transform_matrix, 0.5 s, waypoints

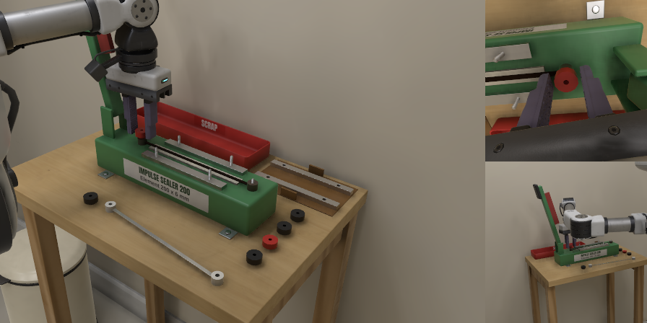R 727 174 92, 0 0 -100, 4 100 0, 31. Base. Camera 76 -327 487, 79 36 -49, 43 -90 5
matrix: -0.999 0.036 -0.003 0.727 0.036 0.999 -0.002 0.174 0.003 -0.003 -1.000 0.092; gripper: 0.031
base: 0.000 0.000 0.000

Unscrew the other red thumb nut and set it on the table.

matrix: -1.000 0.017 -0.003 0.727 0.017 1.000 -0.003 0.173 0.003 -0.003 -1.000 0.092; gripper: 0.000
